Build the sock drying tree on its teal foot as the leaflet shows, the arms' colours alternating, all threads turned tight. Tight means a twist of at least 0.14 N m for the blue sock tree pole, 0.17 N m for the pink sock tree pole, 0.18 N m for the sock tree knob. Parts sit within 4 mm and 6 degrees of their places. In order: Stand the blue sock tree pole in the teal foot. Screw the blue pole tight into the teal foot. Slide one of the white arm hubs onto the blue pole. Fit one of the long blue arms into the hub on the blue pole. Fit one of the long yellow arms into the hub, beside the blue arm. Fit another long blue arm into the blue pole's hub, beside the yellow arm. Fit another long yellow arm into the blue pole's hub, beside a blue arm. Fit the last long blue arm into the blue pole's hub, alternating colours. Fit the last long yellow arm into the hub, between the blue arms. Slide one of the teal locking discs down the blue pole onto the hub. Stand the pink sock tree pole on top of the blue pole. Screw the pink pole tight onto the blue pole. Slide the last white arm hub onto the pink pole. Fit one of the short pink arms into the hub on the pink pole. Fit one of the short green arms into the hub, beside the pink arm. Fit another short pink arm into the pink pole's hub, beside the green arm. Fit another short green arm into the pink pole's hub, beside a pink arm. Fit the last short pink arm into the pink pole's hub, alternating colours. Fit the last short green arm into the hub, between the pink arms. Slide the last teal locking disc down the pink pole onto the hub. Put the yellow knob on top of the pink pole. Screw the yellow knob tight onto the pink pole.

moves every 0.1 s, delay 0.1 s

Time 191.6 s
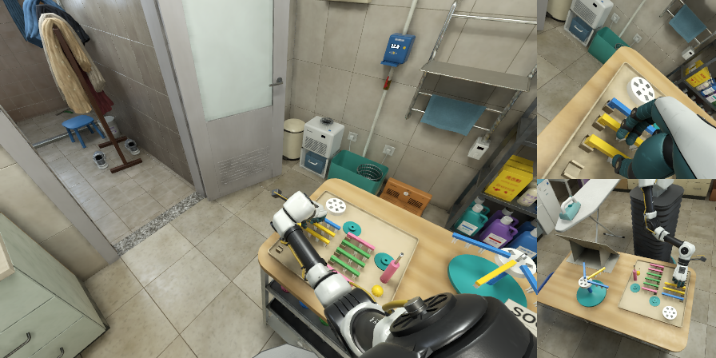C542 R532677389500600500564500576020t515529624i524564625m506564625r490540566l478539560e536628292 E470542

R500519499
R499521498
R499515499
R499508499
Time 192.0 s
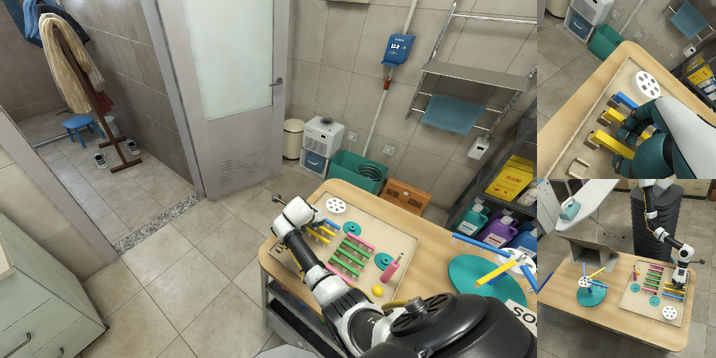C542 R532683389500600500565500576020t515529624i524564625m506564625r490540566l478539560e535628292 E470542

hold
hold
hold
Rt500504500i500496500m500495500
hold
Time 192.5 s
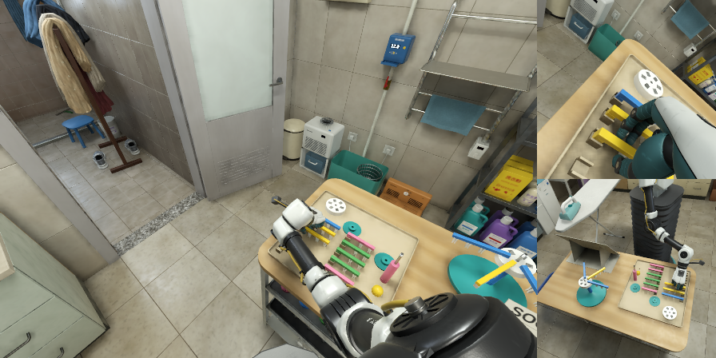C542 R532685389500600500565500576019t515529624i524564625m506564625r490540566l478539560e534628292 E470542

Rt500504500i500496500m500495500
Rt500504500i499496500m500495500
Rt500504500i500496500m500495500
Rt501500500i500499500m500499500
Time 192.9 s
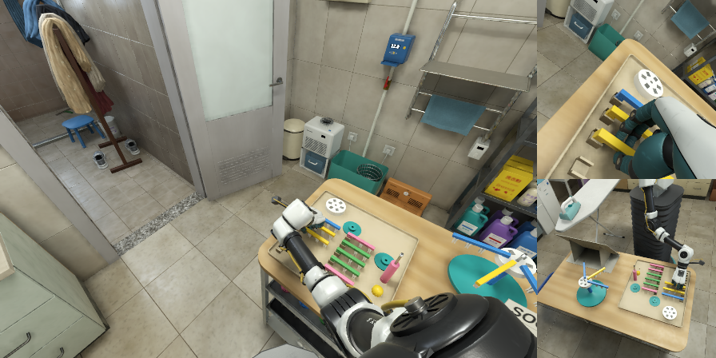C542 R532685389500600500565500576010t515533624i524559625m506558626r490540566l478539560e534628292 E470542

Rt501509497i499496498m500496497r500500499l501500499
Rt502519493i498492497m500491495r500500497l501500497
Rt502525490i498489496m499488494
Ri498489496r500500497l501500497
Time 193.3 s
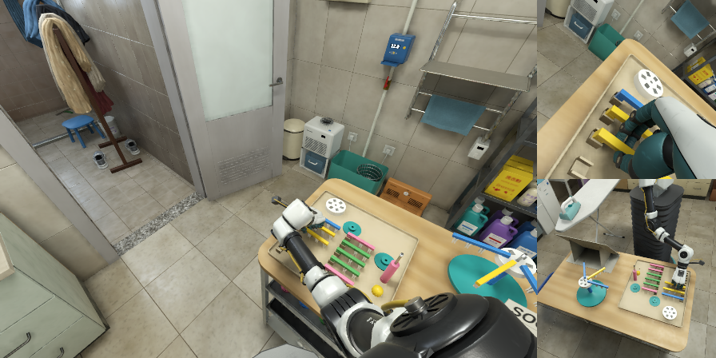C542 R532685389500600500565500576008t515535624i524558625m506557625r490540564l479539558e534628292 E470542

R500498499i498488495m499488494r500500497
Rr500500497l500500498
Rr500500497l500500498
hold
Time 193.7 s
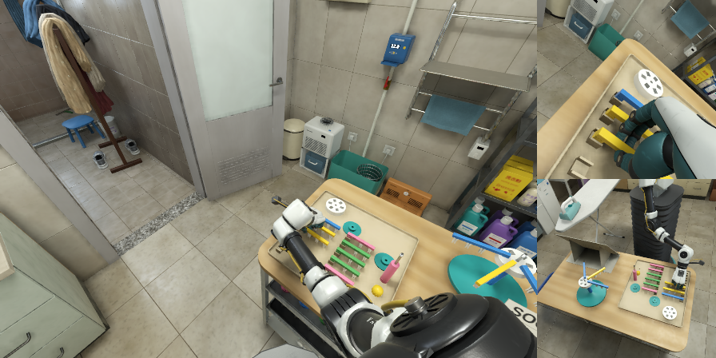C542 R532685389500600500565500576007t515536624i524558625m506557625r490540561l479539555e535628292 E470542

Rr500501497l500501498
hold
R499495499
R499490499r499501499l500501499
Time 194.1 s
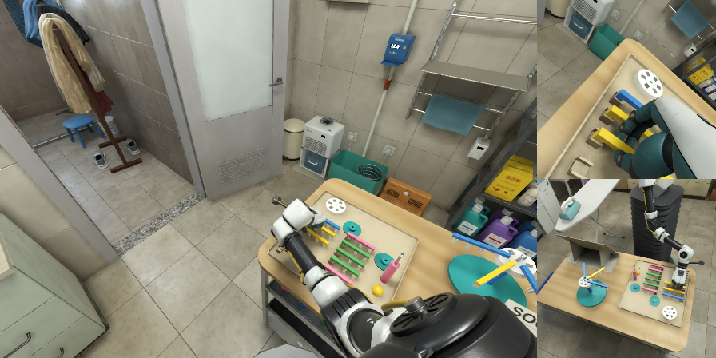C542 R532685389500600500565500576007t515536624i524558625m506557625r491541557l479540553e535628292 E470542

R500478499
R500463499
R507452503500498500500i497489496r500502499l500501499
R519449509500495500500
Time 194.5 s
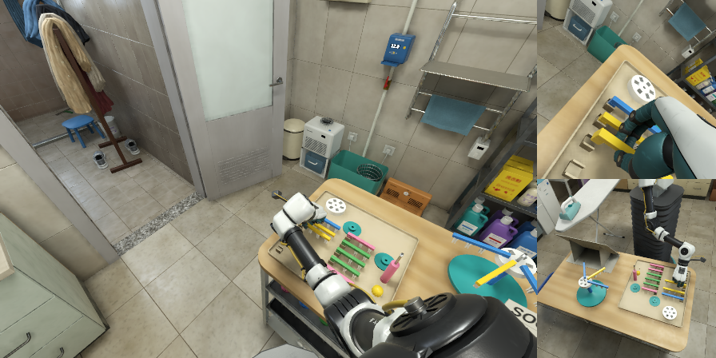C542 R532673389500600500565500576006t515536624i524557625m506557625r490542556l478541551e538628292 E470542

R532453515500491500500
R541458519500489500500
R545461520500488500500
R547462521500487500500
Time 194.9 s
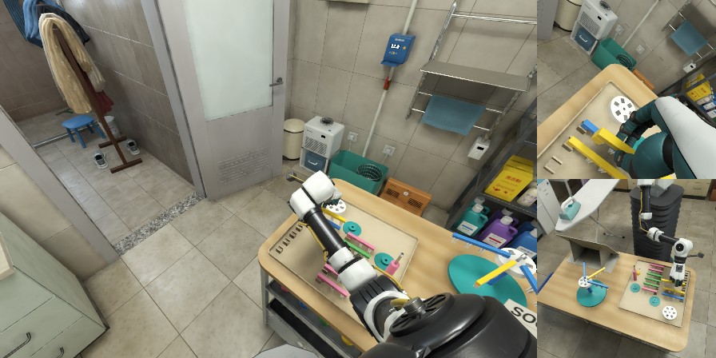C542 R545659395500600500556500583007t515536624i523558625m506557625r490543556l478542551e550624296 E470542

R546462521500487500500
R546462521500488500500
R546463521500488500500
R547462521500488500500
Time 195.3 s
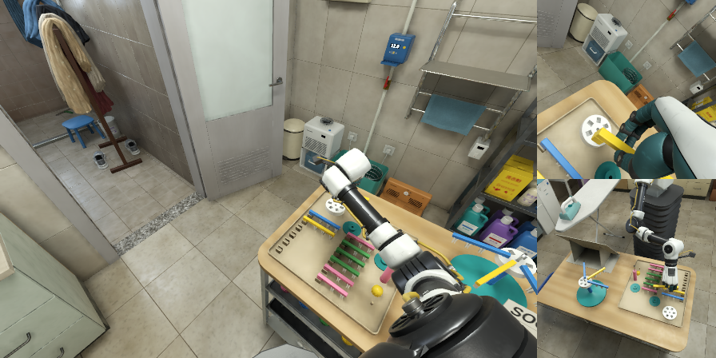C542 R565643404500600499539500592006t515536624i523558625m506557625r490543556l478542551e573607303 E470542

R546462521501488500500
R546462522501487500500
R541466519501489500500
R533472515500491500500
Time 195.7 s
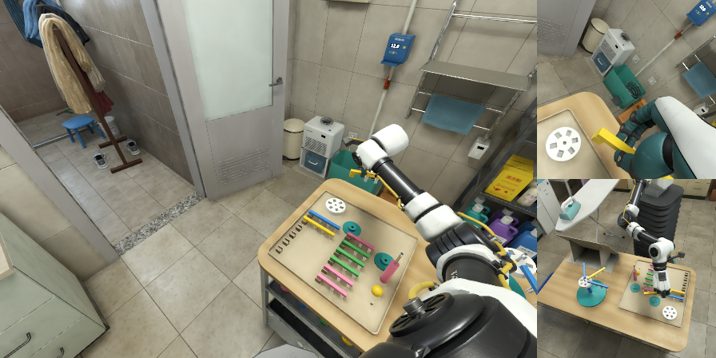C542 R582630413500600500523500597006t515536624i523558625m506557625r490543556l478542551e583591308 E470542

R521482508500494500500
R509490503
hold
hold
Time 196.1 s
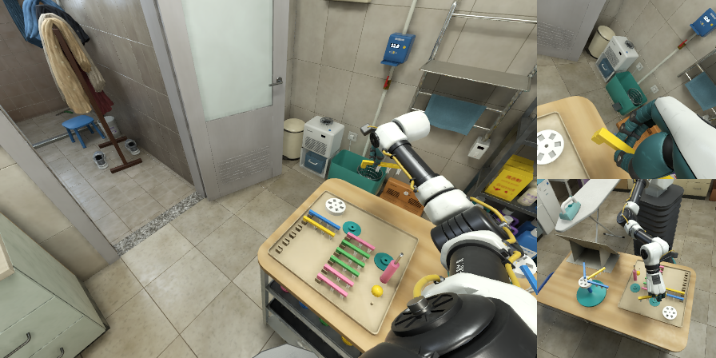C542 R588626415500600500518500598006t515536624i523558625m506557625r490543556l478542551e583588310 E470542

hold
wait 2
R499499499
hold
hold
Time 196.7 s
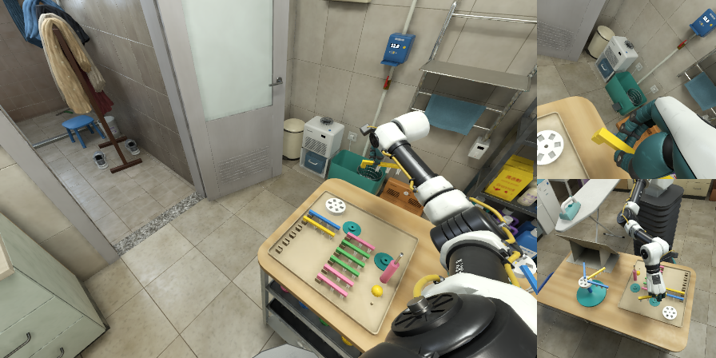C542 R588626415500600500518500598006t515536624i523558625m506557625r490543556l478542551e583588310 E470542

hold
hold
B498498492
B493496479
B488493464
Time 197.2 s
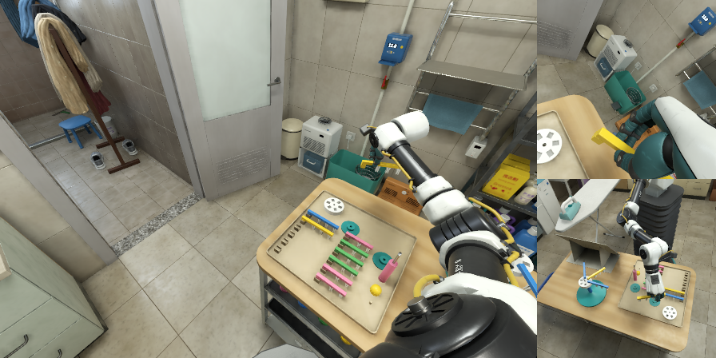C542 R588626415500600500518500598006t515536624i523558625m506557625r490543556l478542551e583588311 E470542

R502498496 B484491450
B481489439
B478487431
B477486427
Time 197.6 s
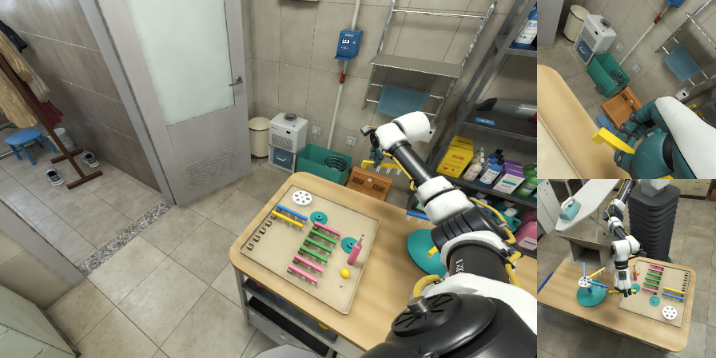C542 R588626415500600500518500598006t515536624i523558625m506557625r490543556l478542551e580588313 E470542

B477487425
B479488430
B480489436
B483490446
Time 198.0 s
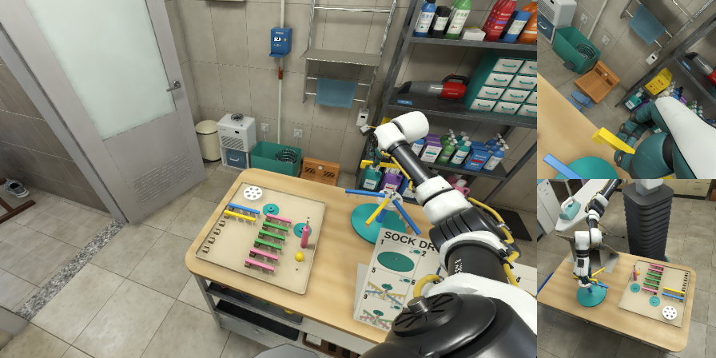C542 R587626415500600500518500598006t515536624i523558625m506557625r490543556l478542551e582588311 E470542

B487492457
B492495472
B496497488
hold
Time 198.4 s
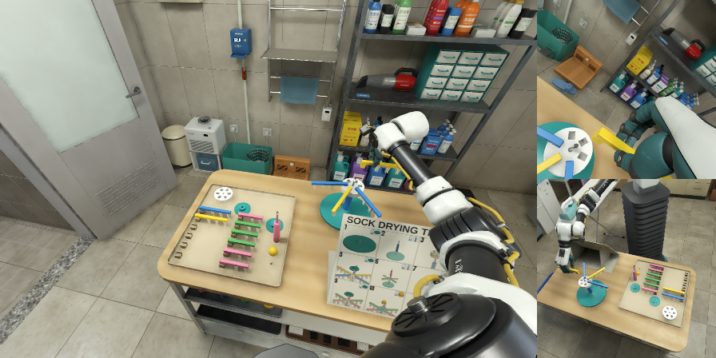C542 R587626415500600500518500598006t515536624i523558625m506557625r490543556l478542551e581588312 E470542

hold
hold
hold
hold
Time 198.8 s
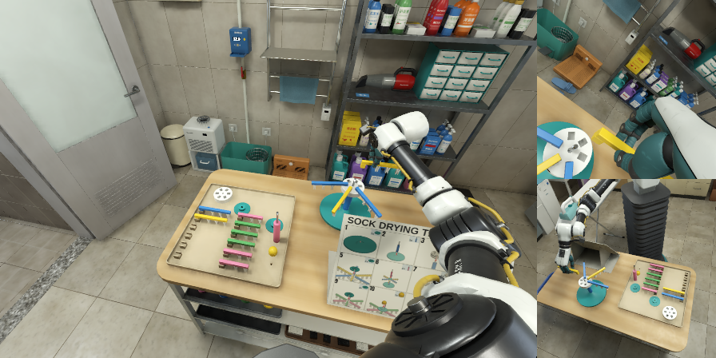C542 R588626415500600500518500598006t515536624i523558625m506557625r490543556l478542551e583588310 E470542

hold
hold
hold
R500513496502498498500
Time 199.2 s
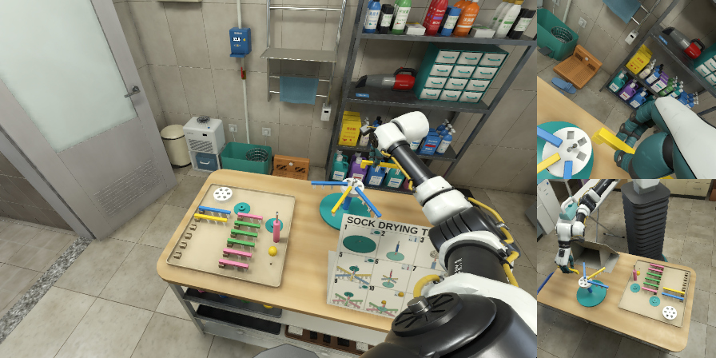C542 R588626415500600500518500598006t515536624i523558625m506557625r490543556l478542551e582588311 E470542

R503527492503497496500
R505540490503496495500
R505540492504497495500
R503534495502498497500
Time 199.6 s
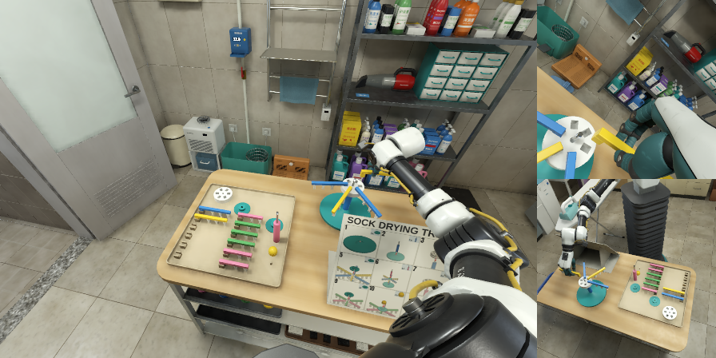C542 R589637413505600503514496599006t515536624i523558625m506557625r490543556l478542551e584591307 E470542

R501523498
R500510500
Rt501523491
hold
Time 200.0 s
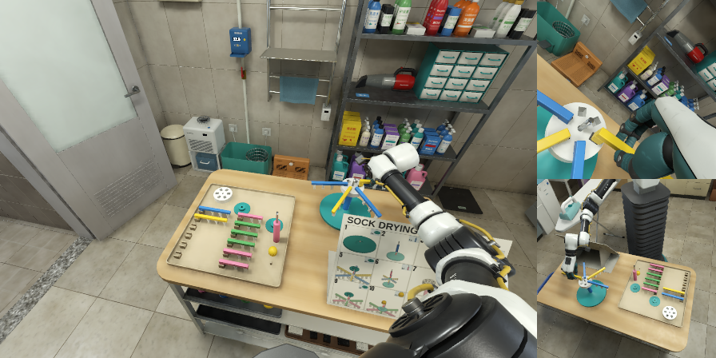C542 R590646413506600504513495599006t515536624i523558625m506557625r490543556l478542551e581596305 E470542

hold
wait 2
R500498498
hold
R500497498
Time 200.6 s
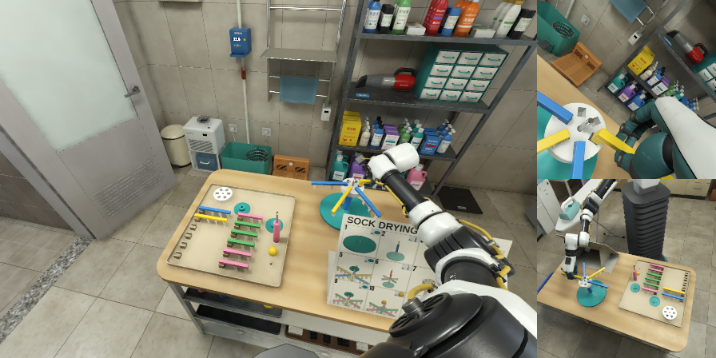C542 R590646413506600504513495599006t515536624i523558625m506557625r490543556l478542551e581596305 E470542

hold
hold
hold
R500500499504500500500
R500502499506500500500
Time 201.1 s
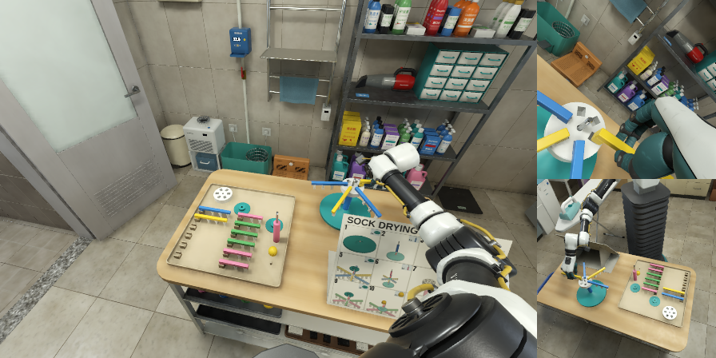C542 R591646413506600504513495599006t515536624i523558625m506557625r490543556l478542551e582596305 E470542

R499503498505500500500
R499503499
R498503499
R498503499
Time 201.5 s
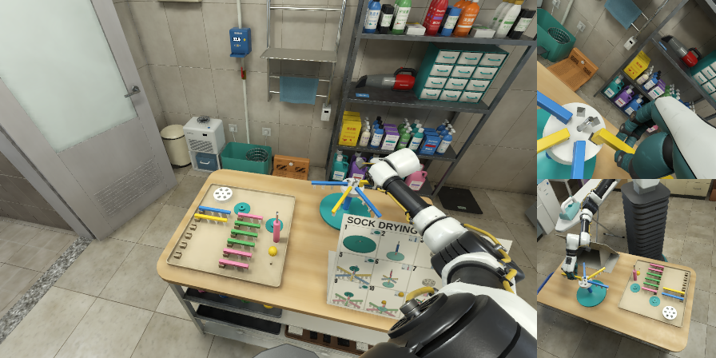C542 R591647413506599510513489599006t514536624i523558625m506557625r490543556l478542551e583597303 E470542

hold
hold
hold
R499501499
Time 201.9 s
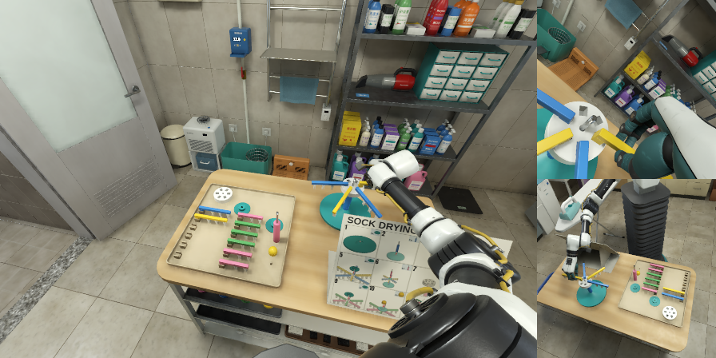C542 R590649413506599510513489599006t514536624i523558625m506557625r490543556l478542551e582597303 E470542

R499504499
R499506499
R500505498501502500500
R499502495501508500500
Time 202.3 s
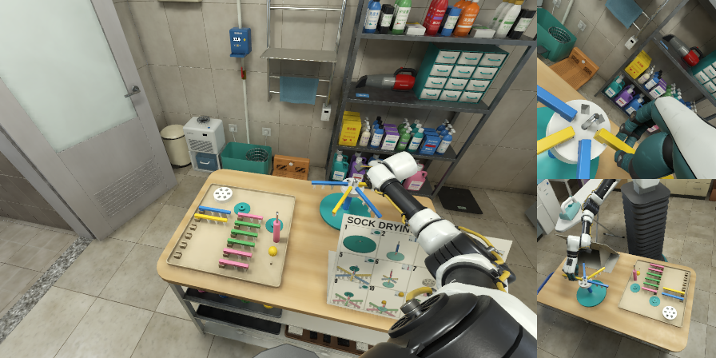C542 R590651413506599510513489599006t514536624i523558625m506557625r490543556l478542551e581599303 E470542

R497500492500515500500
R496498490500519500500
R495498489500520500500
R495497490500520499500
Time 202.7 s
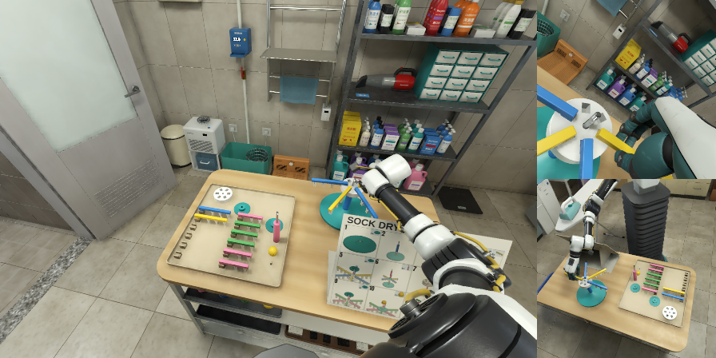C542 R590652411507599509529489595006t514536624i523558625m506557625r490543556l478542551e580601302 E470542

R494498490500520499500
R494498491500520500500
R493498491500520500500
R493498492500520500500
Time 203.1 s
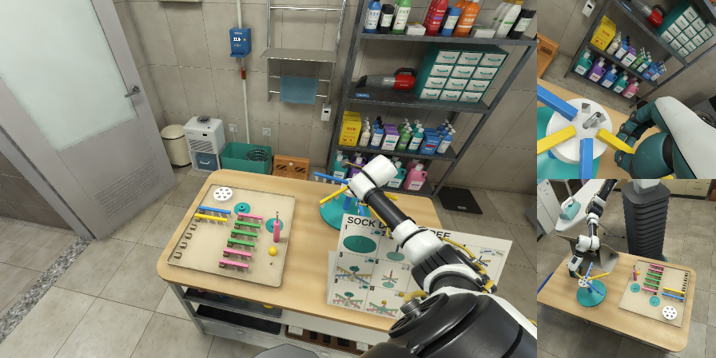C542 R588651408510599507553489584006t514536624i523558625m506557625r490543556l478542551e576605302 E470542

R492498492500520499500
R492498492499520500500
R491498493499520500500
R491499494500520500500
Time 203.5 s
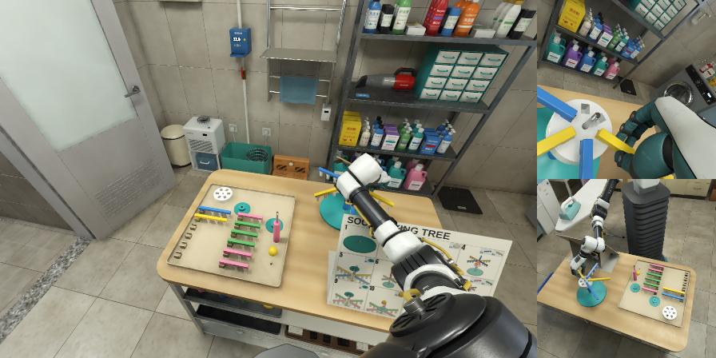C542 R586651405511599504574489567006t514536624i523558625m506557625r490543556l478542551e568609304 E470542

R491499494500521499500
R490498494500521499500
R490498495500519500500
R493498497500512500500t503522491m499487494
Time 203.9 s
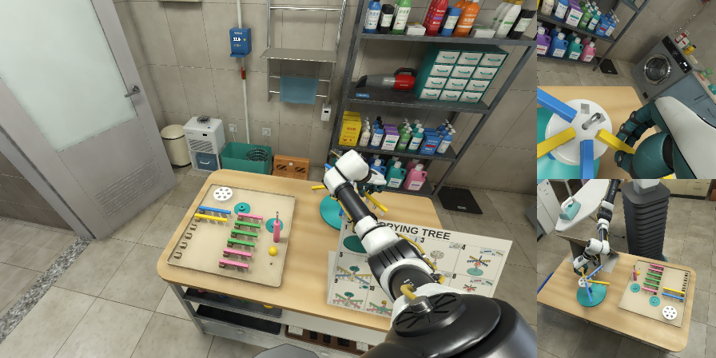C542 R582651403512599501589489544006t514536624i523557625m506557625r490543556l478542551e558611310 E470542

R497498498
hold
hold
R500498498500500500500t502517494i499492497m499490495
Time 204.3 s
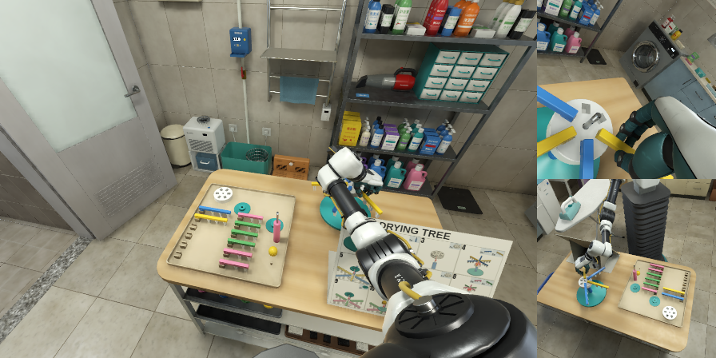C542 R581651402512599500593489534006t515536624i523557625m507557626r490543556l478542551e554611312 E470542

Rt501506498i500497499m500496498
Rt500499500i500501500m500501500
Rt500497500i500503500m500503500
Rt500496500i500505500m500505500
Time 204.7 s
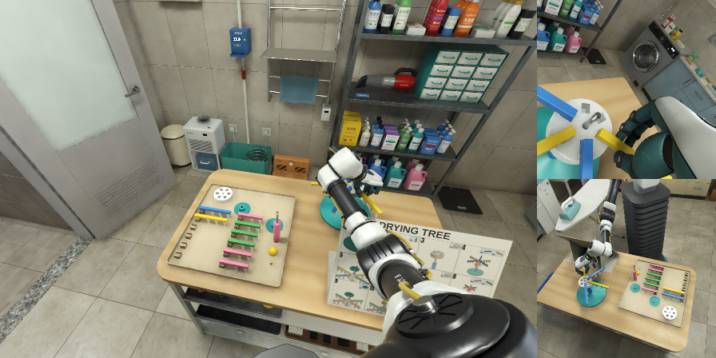C542 R581652402512599499593489534009t515535624i524558625m507558626r490543556l478542551e554611312 E470542

Rt500495500i500506500m500506499r500498504l501498502
Rt500497500i500503500m500504500r500499503l500499503
Rr500498506l500498506
R499497499r500500504l500499503
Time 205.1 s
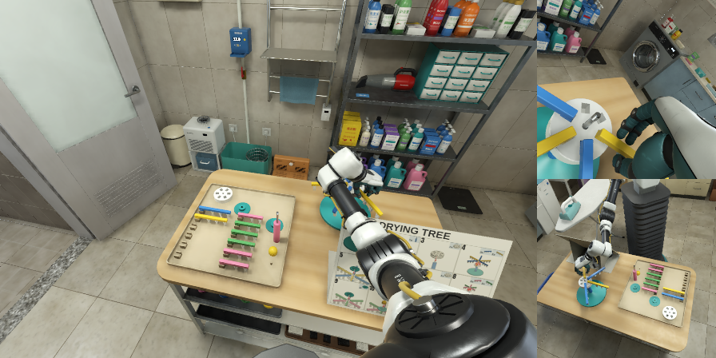C542 R581652402512599499593489534020t515530624i524564625m507564625r490542559l478540553e554611312 E470542

R499492499r500500504
R499484499r500500502l501500502
R497469498500499500500r500500502
R493459496500497501500r500500502
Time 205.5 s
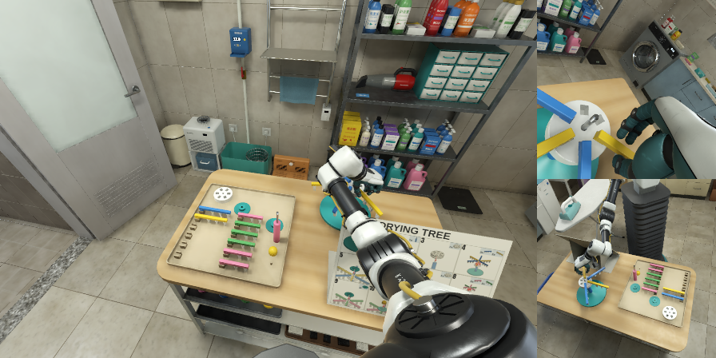C542 R581649402512599500593489534020t515529624i524564625m507565626r490541564l478539557e554610312 E470542

R478465490499491502500l500500502
R463480484499485504500r500499501
R452493480498480505500
R450497480499479505500
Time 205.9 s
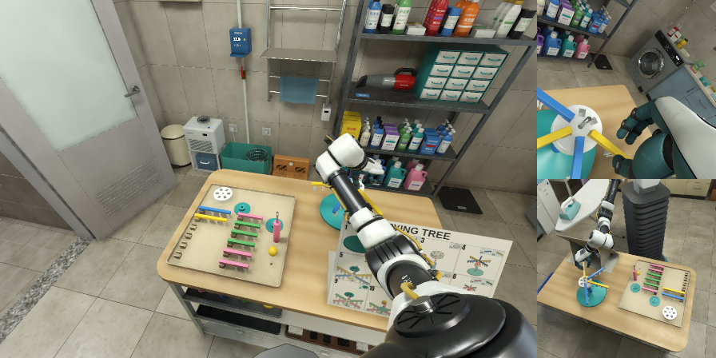C542 R573638399510600500589491544020t515529624i524564625m507565626r490541566l479539559e558610310 E470542

R450499480499478505500
R451499480499479505500
R458499483498482505500
R468499487499487504500
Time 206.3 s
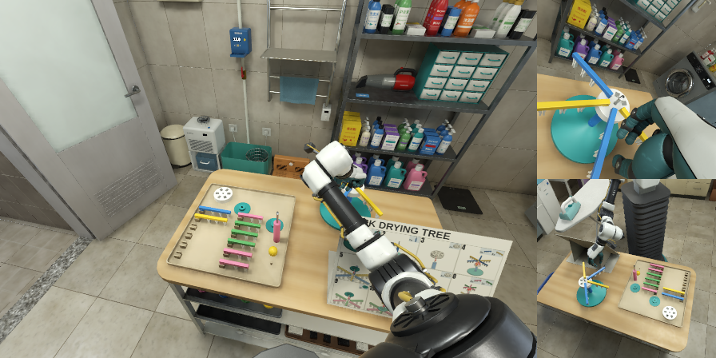C542 R554637393504600501574497567020t515529624i524564625m507565626r490540566l478539560e559616302 E470542

R482499493499492502500
R492499497
hold
hold
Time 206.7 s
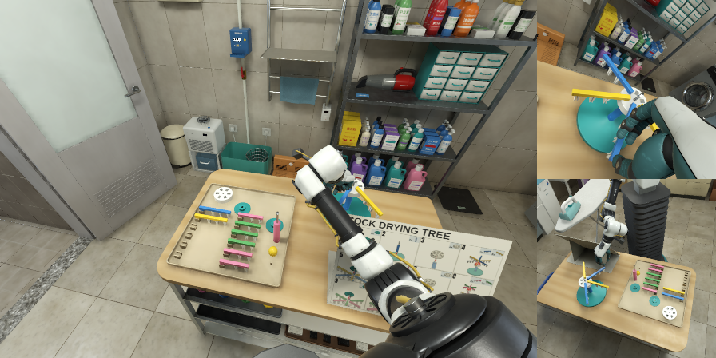C542 R546637389501600500565500576020t515529624i524564625m507565626r490540566l478539560e557619300 E470542

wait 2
B500500501
B504501508
B511504521
R498499501500500500500 B520507537
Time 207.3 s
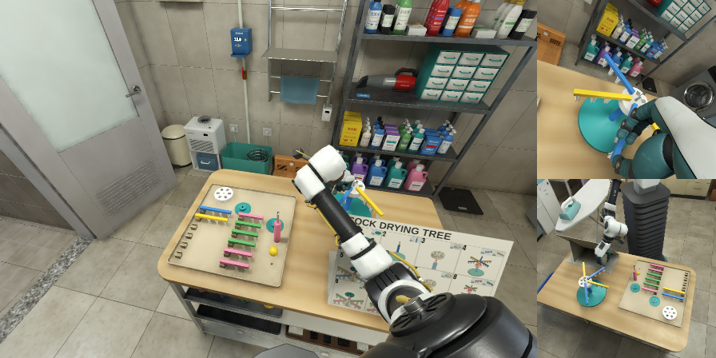C542 R546637390500600500565500576020t515529624i524564625m507565626r490540566l478539560e557619301 E470542

B527510551
B532512561
B536514569
B539515573
